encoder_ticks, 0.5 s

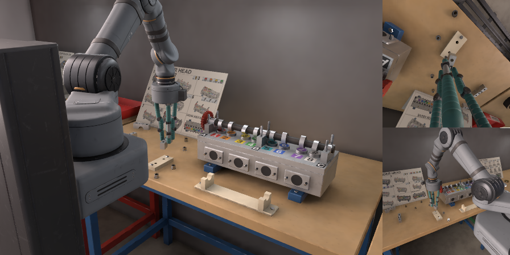R joints -46 31 44 103 -11 38 107, 539 211 908, 1 -1 -100, -98 19 -1, 28. Torso joints 822. Base. Camera -318 -538 1359, 75 56 -34, 60 -80 0
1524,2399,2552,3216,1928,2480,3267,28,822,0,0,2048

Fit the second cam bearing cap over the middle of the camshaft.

1687,2310,2440,3224,1902,2608,2687,18,822,0,0,2048
